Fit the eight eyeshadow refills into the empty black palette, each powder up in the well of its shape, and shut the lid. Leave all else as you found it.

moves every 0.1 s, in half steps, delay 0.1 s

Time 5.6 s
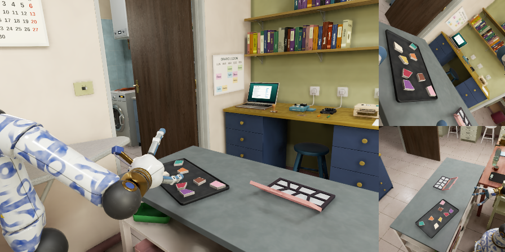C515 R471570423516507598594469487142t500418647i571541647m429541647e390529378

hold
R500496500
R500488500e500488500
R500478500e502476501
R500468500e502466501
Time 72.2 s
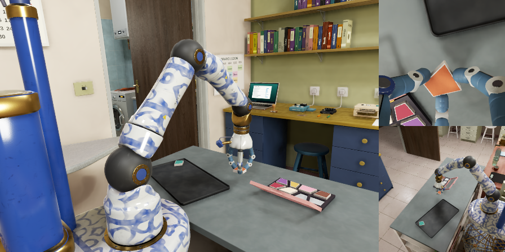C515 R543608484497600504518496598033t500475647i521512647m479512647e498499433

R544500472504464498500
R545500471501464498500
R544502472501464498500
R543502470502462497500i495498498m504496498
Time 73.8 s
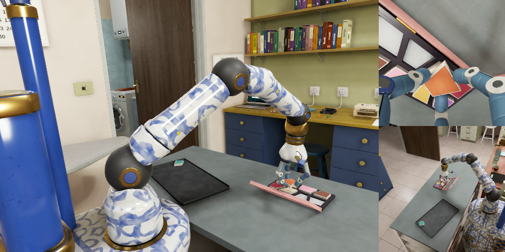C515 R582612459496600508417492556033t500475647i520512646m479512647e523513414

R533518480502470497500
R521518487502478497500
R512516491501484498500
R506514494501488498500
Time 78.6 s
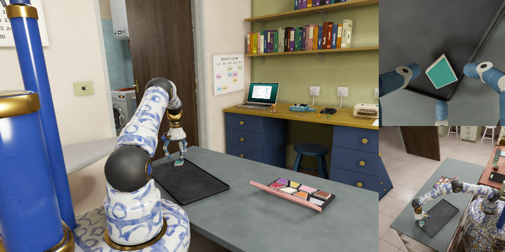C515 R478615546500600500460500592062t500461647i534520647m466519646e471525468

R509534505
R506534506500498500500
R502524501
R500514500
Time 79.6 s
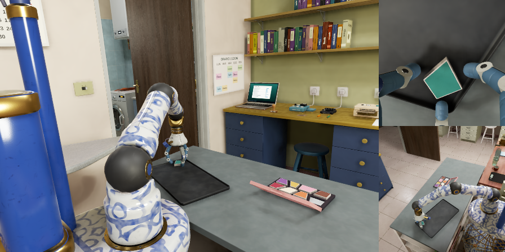C515 R479623546500600500459500591060t500462647i533519647m467519646e472530470

R497498501t500511500i489494500m510494500
Rt500505500i495497500m502499500
R500500500t500502499i498499499m502499499
Rt500504498i496497498m505496498
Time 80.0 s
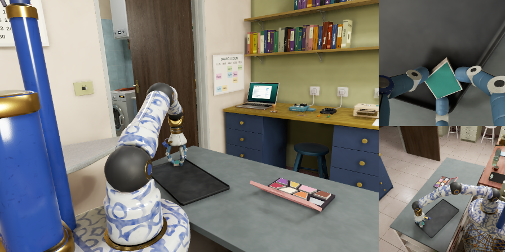C515 R478623547500600500459500591041t500473648i523514648m474516647e471530471

hold
Ri496497498
R501492498
R505486496
R515478486500506500500
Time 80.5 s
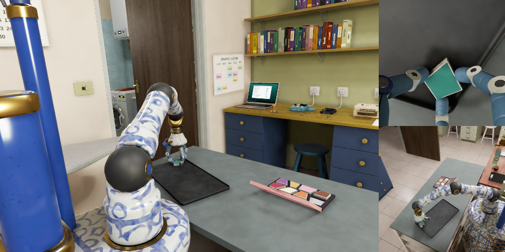C515 R478622546500600500459500591040t500473647i523514647m474515647e472530470

R529472475500514500500
R547470460499526502500
R563474449499534502500
R571478442502538501500
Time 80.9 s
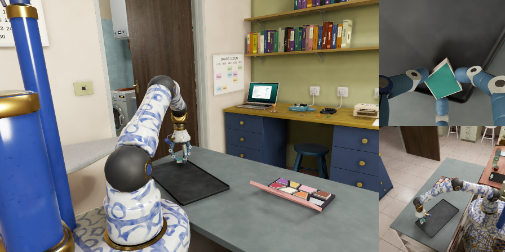C515 R485617541500600500469499595040t500472647i523514647m474515647e474522466

R572482440502538501500
R570484439499538502500
R572488440499538502500
R573490438500538500500
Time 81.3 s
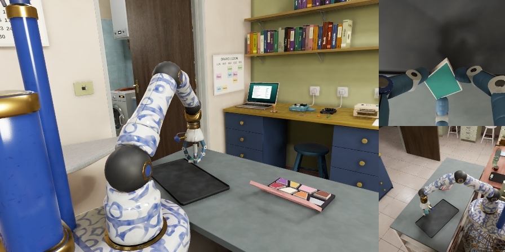C515 R500613528499600502498498600040t500472647i523514647m474515647e480512457

R573492438500538500500
R572492440501538503500
R572494440501538503500
R572496440499536502500e518488478
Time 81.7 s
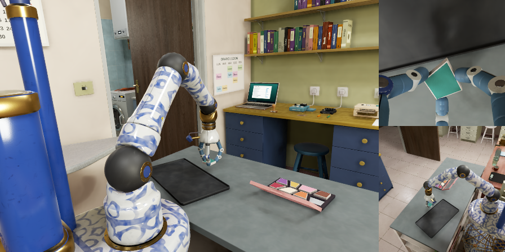C515 R516611515499600503527497596040t500472647i523514647m474515647e486506450

R572496440499536502500e518490478
R573496438499538502500e523492476
R573498438502538501500e525496477
R573498438502538501500
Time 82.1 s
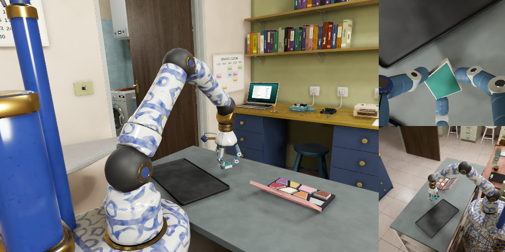C515 R532610501498600504554498584040t500472647i523514647m474515647e491504445

R572498440499538502500
R572500440499538502500
R572502440501538503500
R573500438501536503500i497498499m504496498
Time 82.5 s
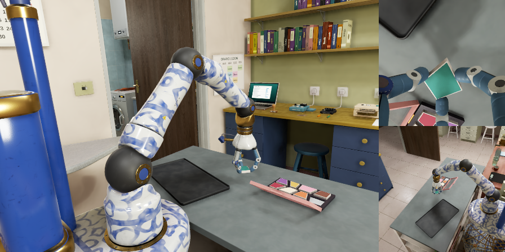C515 R548610488498600505576498565040t500472647i523514647m474515647e497504440

R573502438501538503500
R573504438501538503500
R573504438502538501500
R572504440500538500500
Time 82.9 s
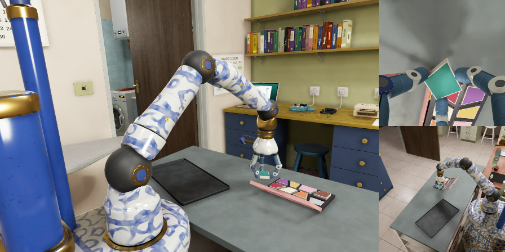C515 R565611474497600506592500540040t500472647i523514647m474515646e505507436

R572504440501538503500
R572508440501536503500
R573510438501536503500
R570510439501538503500
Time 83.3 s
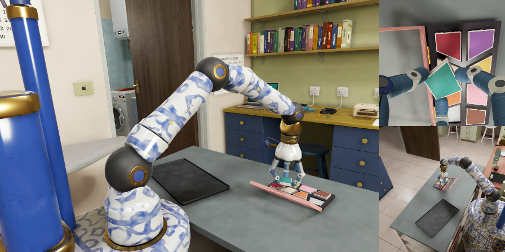C515 R581612461497600507599502512040t500472647i523514647m474515646e514512432

R569512441501538503500
R558514453501530503500
R544516465500522500500
R529516475500518500500
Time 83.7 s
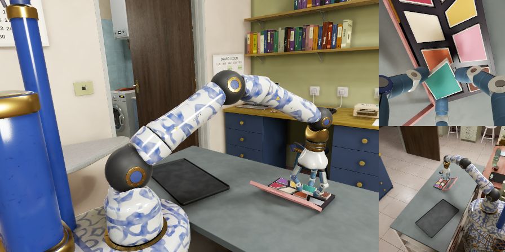C515 R595615449496600508599505486040t500472647i523514647m474515646e524522427

R516514484500512500500
R508510493500506500500
hold
hold
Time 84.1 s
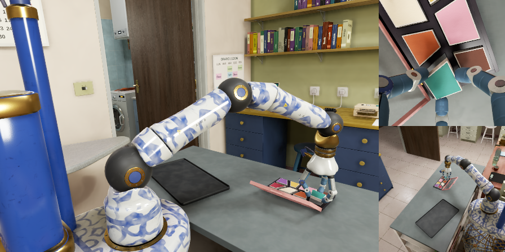C515 R600618445497600509597505476040t500472647i523514647m474515646e527526425

hold
R497506501502498501500t500502499i499499499m502498499
R497512501t500501500i499500500m501500500
R500510500t500499500i501500500m499500500
R500502500t500498500i502501500m498501500
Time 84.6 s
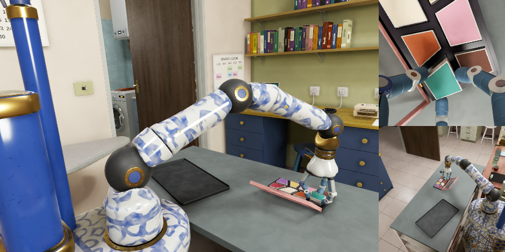C515 R599619445496599509597506477041t500472647i523514647m474515646e527527425

Rt500498500i502501500m498501500
R500494500t500497500i503502500m497501500
R496482502500496500500t500492500i508504500m493504500
R493470508498490499500t500487500i512507500m489506500
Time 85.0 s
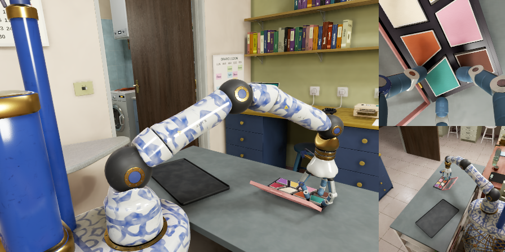C515 R599619445496599509597506477046t500469647i525515647m471516647e527527425

R488468512496482495500t500486500i513507500m488507500
R487470514494474494500m493504500
R484470516493470496500m497502500
R483472518493472496500
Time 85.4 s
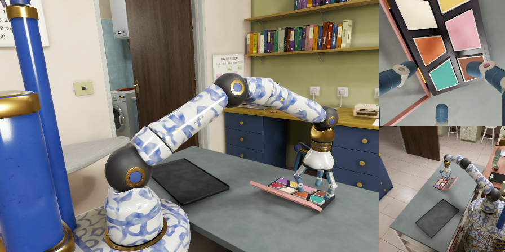C515 R597613447498600506599503490074t500455647i538522647m460523647e524522427

R483476518495474497500
R484478516494476499500
R487484514494482499500
R491488511497486498500
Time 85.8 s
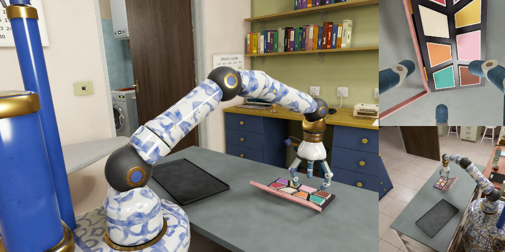C515 R594607451499600502600501510077t500453647i540523647m460523647e520518429

R495494504
hold
hold
R493482496501496498500t500498500i503501500m498501500
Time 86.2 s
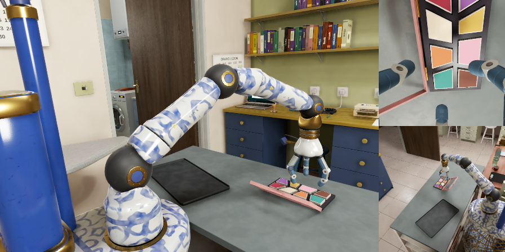C515 R593606452500600500599500516077t500453647i540523647m460523647e519517430

R484464491505492496500t500492500i508504500m493504500
R475456488509484489500t500487500i512507500m488507500
R470458485512478484500t500486500i512507500m488507500
R463462483512478484500
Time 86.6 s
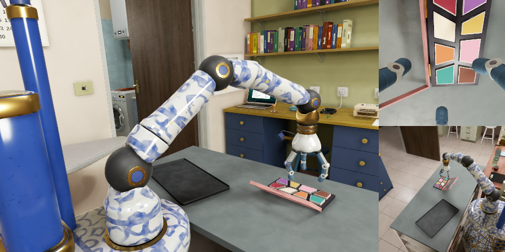C515 R590600450504600504597495523091t500446647i546526647m454527647e513508427

R466470483510480487500t500496499
R473478487506484490500
R480486491505490491500
R489492496502494497500
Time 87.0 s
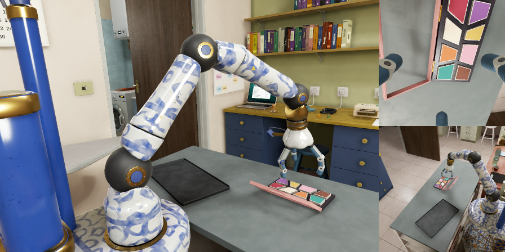C515 R583593447514598513591482536109t500437647i554531647m446531647e503496419

R497498498500498500500
hold
hold
R500502500495500504500t500499500i501501500m499501500
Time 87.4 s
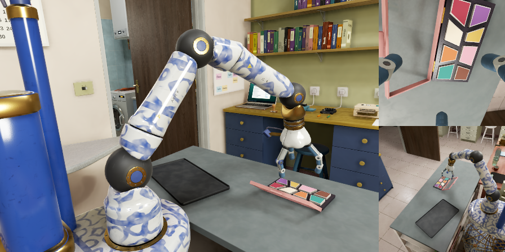C515 R582592447516598514590480539109t500437646i554531647m446531647e501494417

R502504501492500509500t500498500i502501500m498501500
R502514504486500515500
R502522501483500518500
R502522501485500517500
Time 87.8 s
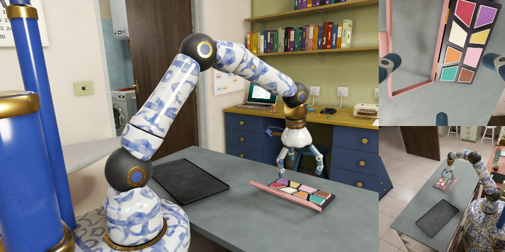C515 R582594447509599509591488539112t500436646i555532647m445532647e504498420

R502514501488500512500
R500508500494500506500
hold
hold
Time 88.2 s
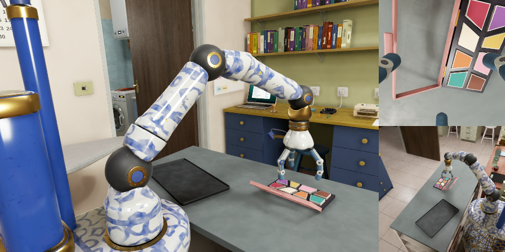C515 R582597447500600500592500540112t500436646i556532647m444532647e509503424

hold
R498480499502498497500
R491464495507494492500
R478464490513488486500
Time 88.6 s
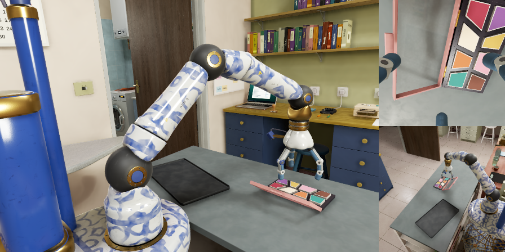C515 R582596447501600501591499540112t500436646i556532647m444532647e508502424

R470476485517482480500
R463492481516482477500
R458506480516482477500
R460518481516482477500
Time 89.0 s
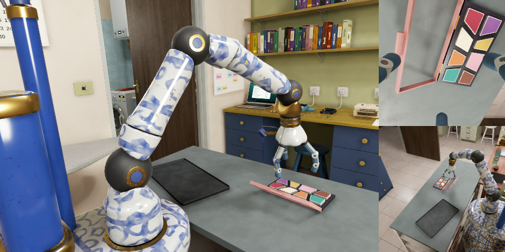C515 R576591444514598513585482550112t500435646i556532647m444532647e497491415

R464524482516482477500
R470528485513484478500
R476528486510486478500
R484524491508488482500
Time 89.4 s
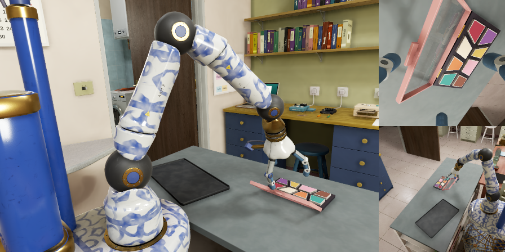C515 R568596441529592527572461557112t500435646i556532647m444532647e490485406

R492518493505492487500
R495510497
R498502499
hold
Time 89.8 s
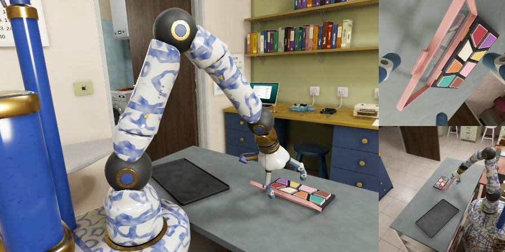C515 R566599439536587533564452559112t500435646i556532647m444532647e491485399

hold
R512512512
R527520525
R537498536497498505500
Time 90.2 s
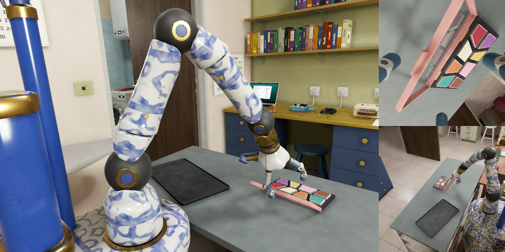C515 R567600440536588533564452559112t500435646i556532647m444532647e492486400

R543468541494498510500
R548460549486500515500
R554468550479500520500e526534582
R558488552477500524500
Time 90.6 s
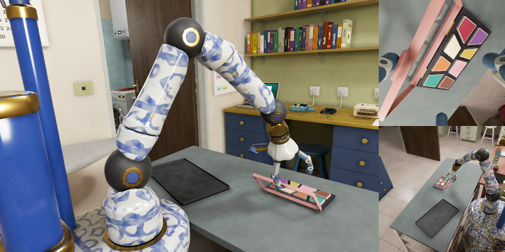C515 R576597449528592528567460562113t500435646i556532647m444532647e496490411

R557512554478500522500
R551536548479500520500
R543554541482500519500t500501501
R535566532484500519500
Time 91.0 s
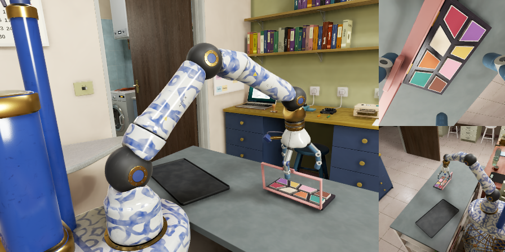C515 R587599459511599511572485567113t500435646i556532647m444532647e509505428

R530568524486500515500
R525554521492500507500t500501500
R521538519
R519520518
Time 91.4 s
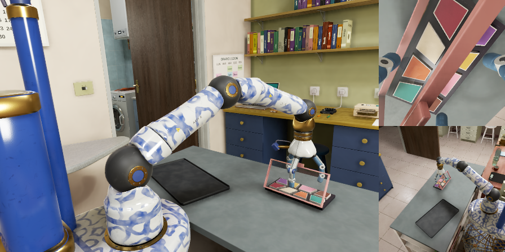C515 R594613465499600499573501568113t500435647i556532647m444532647e522526435

R523510520
R521502519t500499500
R517498515
R504494505
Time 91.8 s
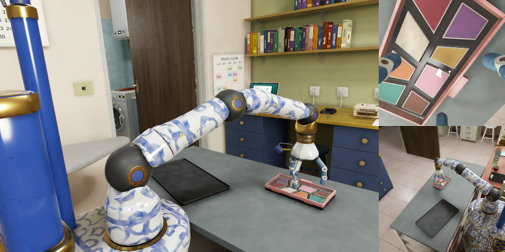C515 R598616469500600500573500568112t500436647i556532647m444532647e525536436

R491492492
R481494482
R476502477
R480514483
